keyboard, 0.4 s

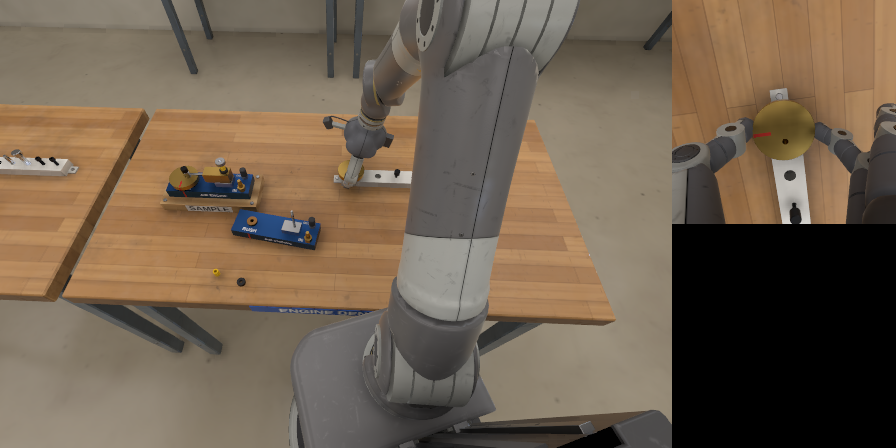R 43 673 601, -20 98 7, 22 -2 97, 65, tips 0 -45 176, 30 109 170, 0 43 178, -30 112 167. Base. Camera 720, 0 85 53, 100 0 0

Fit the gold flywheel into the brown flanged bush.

> a4 r25 s2 x15 index 0 -8 5 middle 0 0 -1 ring 0 -9 5
